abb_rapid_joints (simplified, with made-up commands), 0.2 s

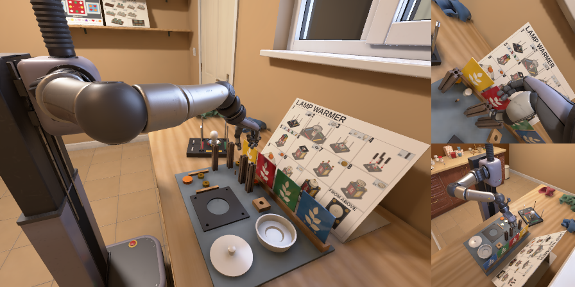R joints 107 69 69 111 -113 -57 50, 530 -229 157, 0 0 -100, 100 2 0, 29, tips 13 18 105, 20 60 106, 5 60 106, -8 34 55. Torso joints 823. Base. Camera 232 -715 458, 33 82 -47, 93 -36 2
MoveAbsJ [107.5,68.6,69.1,110.9,-113.5,-56.8,49.7], v10, fine, tool0;
g_MoveTo 29.3;
Set_thumb [12.6,18.2,104.8];
Set_index [20.1,59.9,105.6];
Set_middle [5.3,60.4,105.9];
Set_ring [-8.2,34.0,55.0];
Set_torso [823.4];
Set_base [0.0,0.0,0.0];

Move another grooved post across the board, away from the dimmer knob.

MoveAbsJ [105.3,68.3,68.0,110.7,-116.2,-54.4,51.5], v60, fine, tool0;
g_MoveTo 29.5;
Set_thumb [12.8,18.0,104.9];
Set_index [20.2,59.7,105.7];
Set_middle [5.3,60.5,105.9];
Set_ring [-8.1,34.0,55.1];
Set_base [-0.1,0.1,0.0];
